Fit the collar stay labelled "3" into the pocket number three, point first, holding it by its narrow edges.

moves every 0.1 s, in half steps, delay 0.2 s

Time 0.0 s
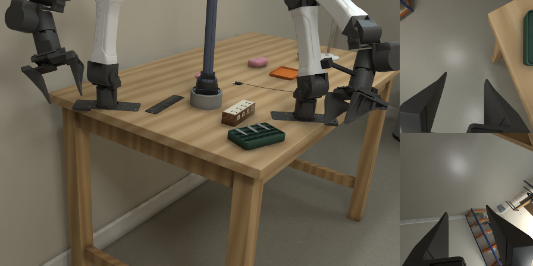C525 R425615534534582453594469515075 L592618532475581447460541582075

hold
R508502503501504502500
R519504506504510503500
R539506514507514505500
R559506519511516508500
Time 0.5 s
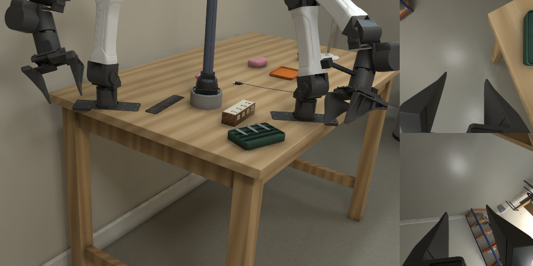C525 R426615535534582453594469516075 L592618532475581447460541582075

R583506525514514511500
R605506529516512514500
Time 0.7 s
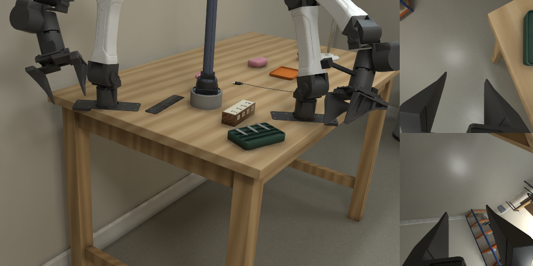C525 R429615536533583454594470514075 L592618532475581447460541582075

R627504531516508519500
R641502533513504520460
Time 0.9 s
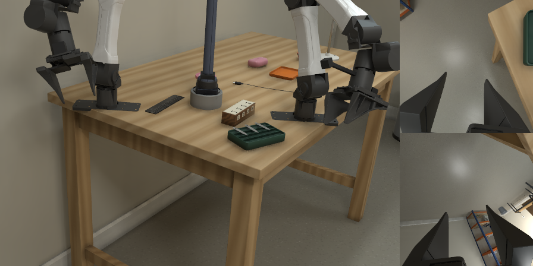C525 R437615538532584457595472514075 L592618532475581447460541582075

R652500532508502523460
R661502532504502525460
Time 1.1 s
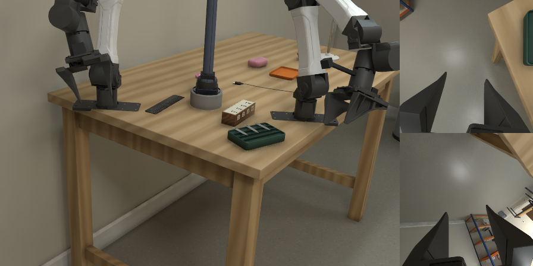C525 R448616541530587461595474517075 L592618532475581447460541582075

R669502530497500524477
R673502530491500522500
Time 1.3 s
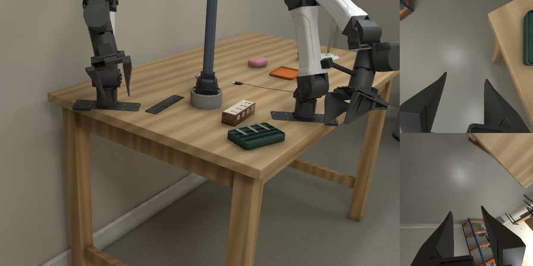C525 R457616543529589465595477521045 L592618532475581447460541582075

R674502531486500521500
R676504535480498517500
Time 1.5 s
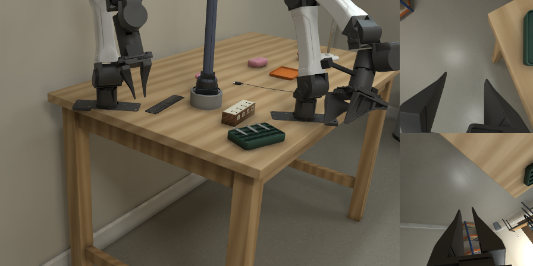C525 R475616548525591468595484528022 L592618532475581447460541582075

R676506535474496511500
R678508534469492505500
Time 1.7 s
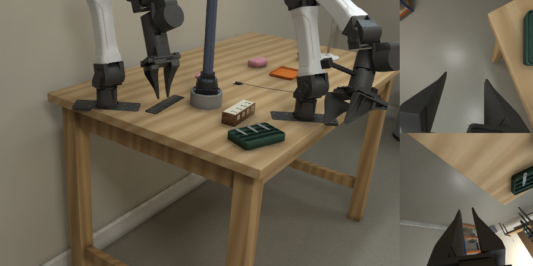C525 R485616551523592468594488532022 L592618532475581447460541582075

R673512530467490497500
R669518525467488492500
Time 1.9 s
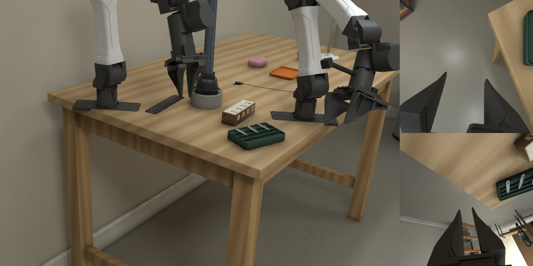C525 R499617555521591465593493537022 L592618532475581447460541582075

R651524521469488489500
R629528519476490488500
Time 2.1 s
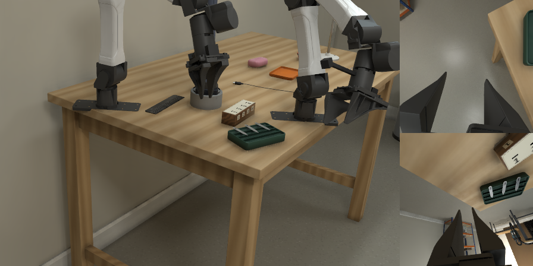C525 R515618560522589459590498544022 L592618532475581447460541582075

R602528515481492490500
R579524509
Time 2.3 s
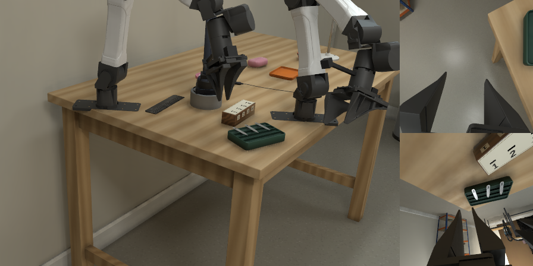C525 R526621563525586455588499548022 L592618532475581447460541582075

R556518504
R538512500495502494500
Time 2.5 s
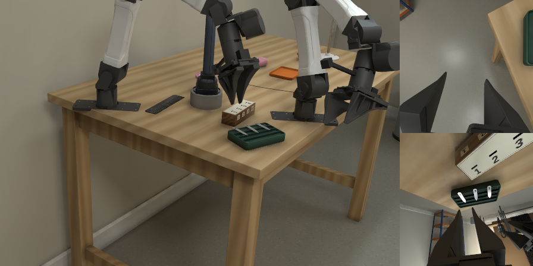C525 R533624565528584453586500551022 L592618532475581447460541582075

R524506499
hold
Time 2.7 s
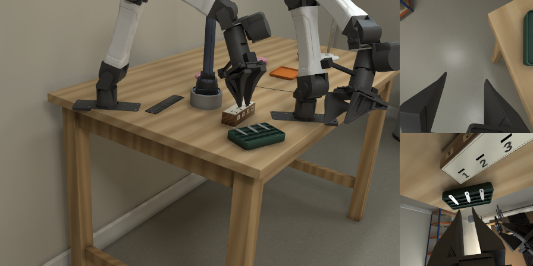C525 R536625565529583452586500552022 L592618532475581447460541582075

hold
hold
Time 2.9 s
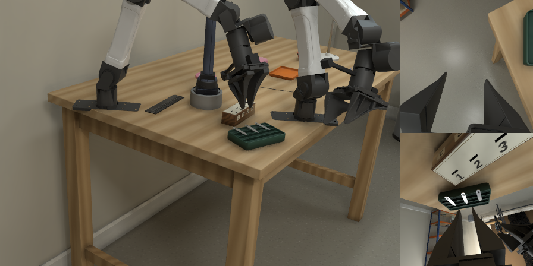C525 R538626566529582451586500552022 L592618532475581447460541582075

R507500496
R509504495498498496500
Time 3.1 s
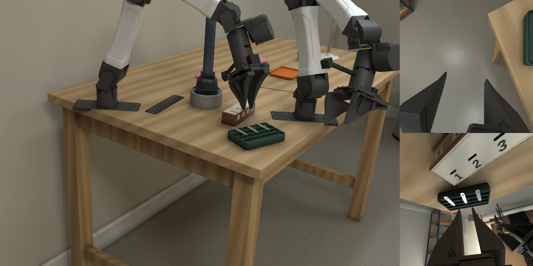C525 R539626566530582451586500552022 L592618532475581447460541582075

R512512496500496496500
R512522494
R510530493503494496500
